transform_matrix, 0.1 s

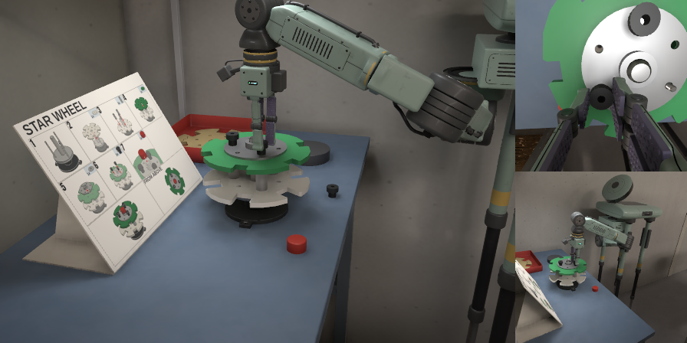R 630 282 1042, 0 0 -100, -5 -100 0, 25. Base. Camera 356 1204 1380, 27 -88 -39, -96 -29 -1
matrix: 0.999 -0.052 0.002 0.630 -0.052 -0.999 -0.002 0.282 0.002 0.002 -1.000 1.042; gripper: 0.025
base: 0.000 0.000 0.000

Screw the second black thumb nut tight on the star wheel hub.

matrix: 0.988 0.157 0.002 0.629 0.157 -0.988 -0.001 0.282 0.002 0.002 -1.000 1.042; gripper: 0.040
